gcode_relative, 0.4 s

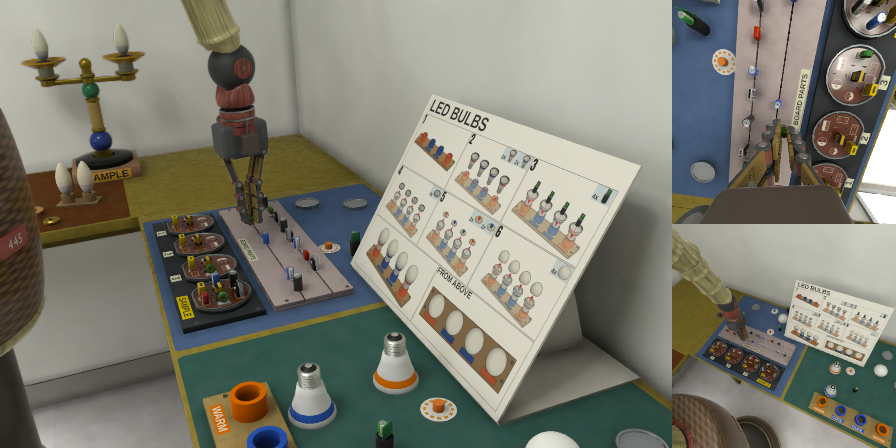R 416 396 844, 0 1 -100, -78 -63 -1, 7. Base. Camera 735 -705 1286, -13 91 -39, 99 11 -6

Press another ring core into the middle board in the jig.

G91 G1 X-46.5 Y-41.5 Z0.0 A-0.2 B-0.1 C44.1 S0.4
